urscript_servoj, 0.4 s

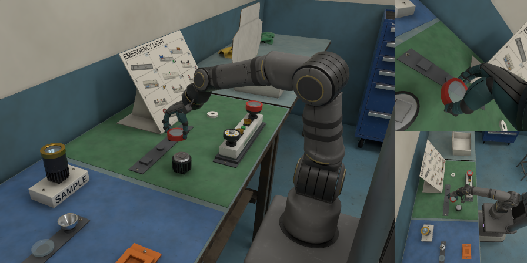R joints -89 13 -105 115 22 33 -13, 484 -59 862, 0 1 -100, 97 -22 -1, 52, tips 13 6 105, 20 71 105, 5 71 105. Torso joints 352. Base. Camera 24 747 1357, 38 -80 -47, -90 -44 1
servoj([-1.5577, 0.2261, -1.8251, 2.0002, 0.3867, 0.5792, -0.2324])
rq_move(90)
set_thumb([0.013, 0.006, 0.105])
set_index([0.020, 0.071, 0.105])
set_middle([0.005, 0.071, 0.105])
set_torso([0.352])
set_base([0.000, 0.000, 0.0000])

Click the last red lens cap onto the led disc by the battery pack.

servoj([-1.8516, 0.5522, -2.4848, 2.2338, 0.7545, 0.8540, -0.7159])
rq_move(137)
set_thumb([0.014, 0.026, 0.103])
set_index([0.019, 0.060, 0.104])
set_middle([0.005, 0.061, 0.103])
